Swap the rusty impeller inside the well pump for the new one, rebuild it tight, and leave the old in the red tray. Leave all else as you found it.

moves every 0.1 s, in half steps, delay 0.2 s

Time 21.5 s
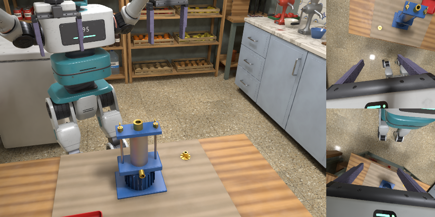C530 R411582497500600500590500544128e337526493 L507571507500600500416500446128e497525578

R516530481500538500500
R515526483498538499500
R515524483498536499500 L500500500
R515522483500536500500
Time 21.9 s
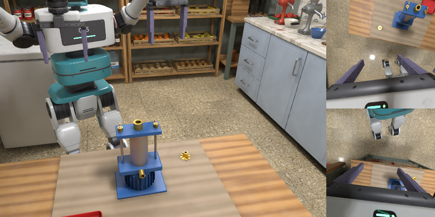C530 R415589493500600500599500517128e340525493 L507571507500600500416500446128e497525578

R515522483500536500500
R515520483500536500500e514494503
R516518481501536498500e515492505
R518516482499536497500
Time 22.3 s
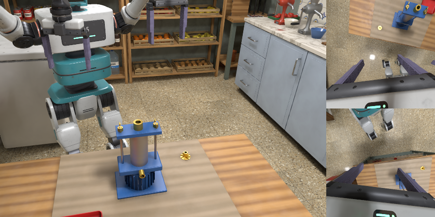C530 R418594489499600500599501489128e343525492 L507571507500600500416500446128e497525578

R518516482498536499500
R518514482500536500500
R519512480500536500500
R519512480500536500500
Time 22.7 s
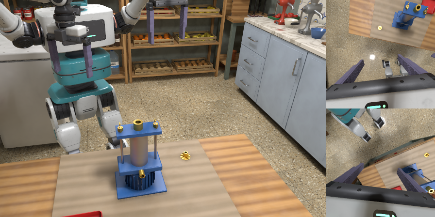C530 R422598485500600500592500462128e347524493 L507571507500600500416500446128e497525578

R519512480500536500500
R520510479500538500500e519508494
R520508479498536499500e519510489
R520506479498536499500e521506495
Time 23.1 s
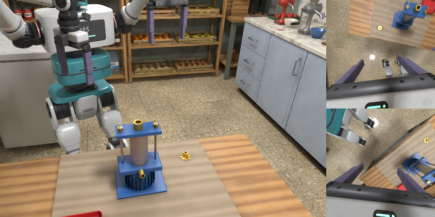C530 R426600480500600500578501438128e352524492 L507571507500600500416500446128e497525578

R520504479500536500500
R521504477500536500500e522512491
R521504477500536500500e520516488
R519502480498530499500
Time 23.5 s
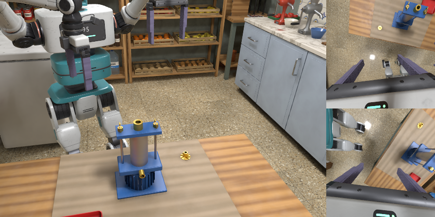C530 R431602475499600500557501418128e357526491 L507571507500600500416500446128e497525578

R514500485498524499500
R508500493
R502500496500504500500
hold
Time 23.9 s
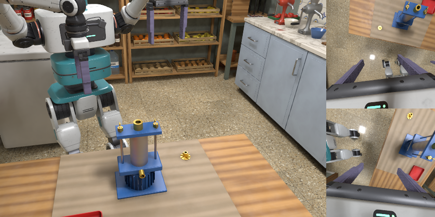C530 R434602471500600500539500408128e362528490 L507571507500600500416500446128e497524578

hold
hold
B500500503
B500500513
B500500526
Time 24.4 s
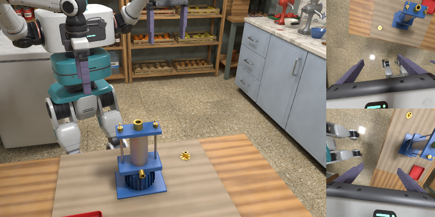C530 R434602471500600500538500408128e362528490 L507571507500600500416500446128e497524578

R504500502 L504500502 B500500540
L503500504 B500500551
B500500560
R501500503 L501500503 B500500567
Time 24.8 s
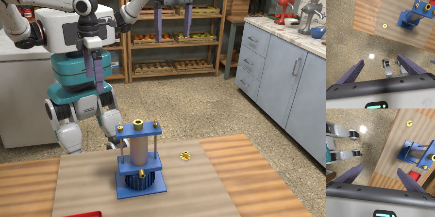C530 R446602475500600500547500412128e370528487 L515571518500600500421500439128e498524586

B500500572
B500500573
B500500572
B500500568
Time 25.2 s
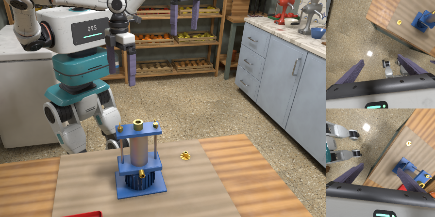C530 R469602489500600500564500423128e391528484 L528571545500600500436500423128e497524607

B500500561
B500500552
B500500541
R499500497 L499500497 B500500529
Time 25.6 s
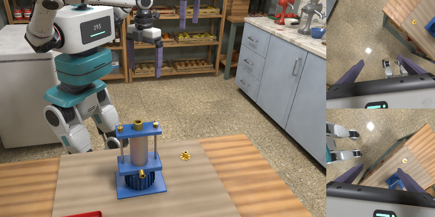C530 R488602505500600500578500438128e413528486 L534571572500600500452500412128e491524628

B500500515
R497500496 L500500496 B502500504
R499500497 B510500499
B521500499
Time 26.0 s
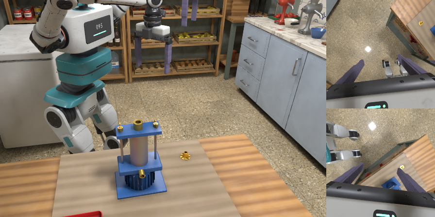C530 R494602512500600499583500444128e423528488 L535571582500600500459500409128e487524636

B532500500
B541500500
B549500500
B556500500
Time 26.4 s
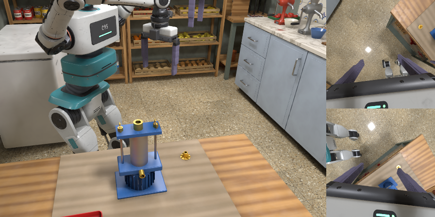C530 R503602507500600500583500443128e430528484 L545571577500600500459500409128e495524632

B561500500
B564500500
B566500500
B566500500
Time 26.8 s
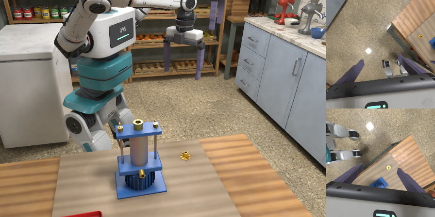C530 R526602497500600500582500443128e452528474 L568571567500600500459500409128e517524622

B563500500
B558500500
B553500500
B546500499
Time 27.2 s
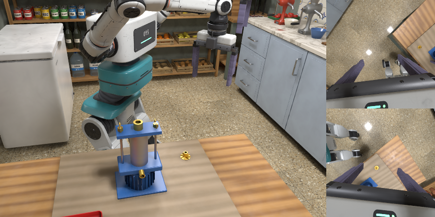C530 R552602485500600500582500443128e478528462 L594571555500600500459500409128e543525610

B537500499
B527500500
B517500500
hold
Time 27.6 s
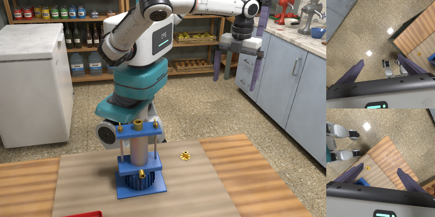C530 R570602477500600500582500443128e497528454 L612571546500600500458500409128e562525601

B501500494
B499500484
B500500472
R499502497 L500500496 B500500462
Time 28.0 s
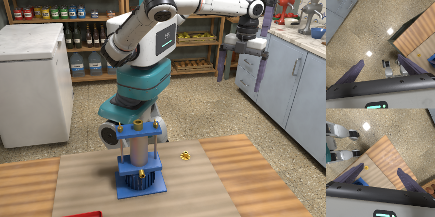C530 R571602475500600500582500442128e501528452 L614571544500600500457500410128e567525599

R497500496 B501500452
B501500443
B500500436
L501502498 B500500430
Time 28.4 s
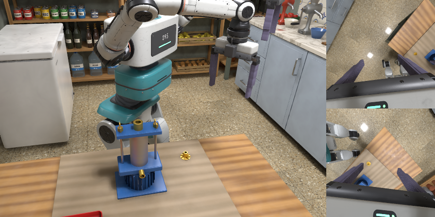C530 R560602463500600500574500432128e488528449 L611571526500600500446500416128e571525588

L498500499 B500500426
B500500424
B500500423
L500500500 B500500424
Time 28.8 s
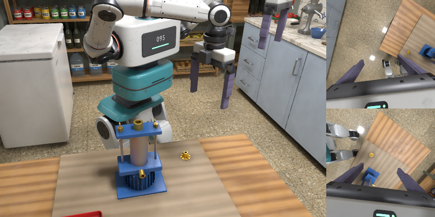C530 R538602446500600500557500418128e466528449 L601571497500600500429500429128e576525567

B500500428
B500500433
R500500500 B500500438
B500500446
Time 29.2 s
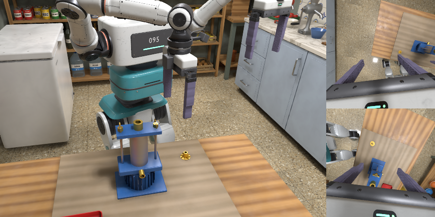C530 R511602435500600500537500407128e441528453 L585571469500600500415500447128e576525543

B500500455
R502500501 L502500501 B500500465
B500500476
L504500502 B500500488
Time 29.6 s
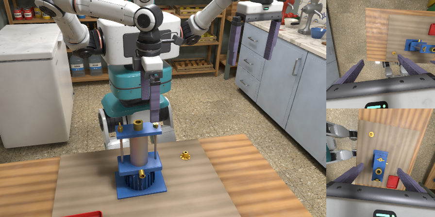C530 R492602431500600500522500402128e425528460 L570571453500600500408500461128e572525526

R504500502
hold
hold
hold
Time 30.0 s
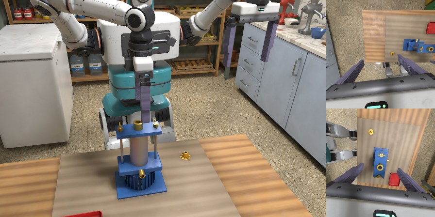C530 R488602430500600500519500402128e421528463 L567571450500600500407500464128e571525522

hold
R507520504500498500460
R515538505500496500460
R520544505500496500460
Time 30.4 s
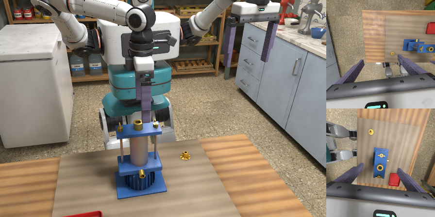C530 R489602430500600500519500402128e421528463 L567571450500600500407500464128e571525522

R518538505
R510524503501498498500
R502508501501498498460
R500500500500500500460
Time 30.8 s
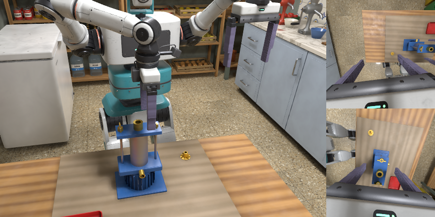C530 R492611432499600500521500402098e424531461 L567571450500600500407500464128e571525522

R500500500500500500460
R500500500500500500460
R500500500500500500471
hold
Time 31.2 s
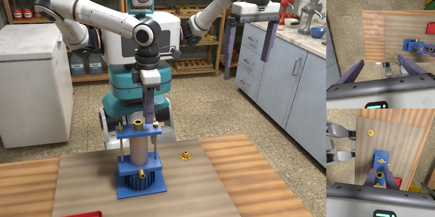C530 R492612432500600500522500402018e424531460 L567571450500600500407500464128e571525522

hold
R500498500 L512500526e529502523
R500496500 L525500553e549500549
L535498569
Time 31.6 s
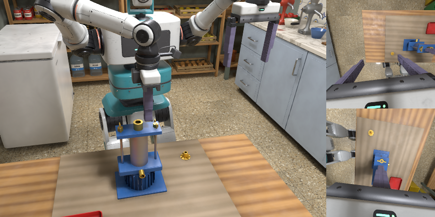C530 R492612432500600500522500402000e424531460 L567571451500600500407500464128e571525522

R499500502 L534500575
R498518499 L533500577
R502530496 L535500578
R515524483 L537500577
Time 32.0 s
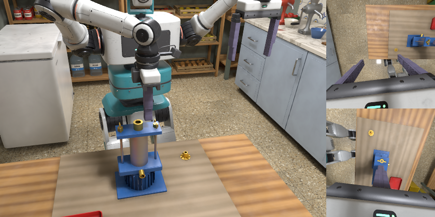C530 R492612432500600500522500402000e424531460 L575571466500600499407500464128e583524536

R531508471 L537500577e542524564
R543500481 L536500579e540530563
R549500505498500499500 L535500576
R545498527 L531500567
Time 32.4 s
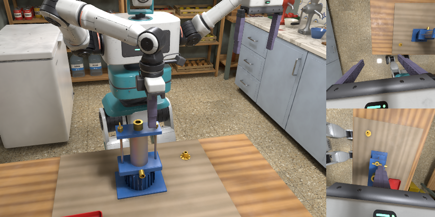C530 R496616428499600501522501402000e428535458 L583571483500600499407500464128e592528552

R525498544e512482515 L526500556
R496500547 L514500534
R473500545
R456498520
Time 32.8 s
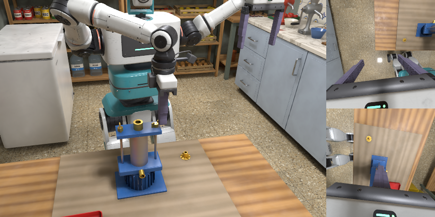C530 R504615434500600499522499402000e435534460 L589571496500600499407499464128e599534564

R450500497
R456500476
R474500458
R502500452
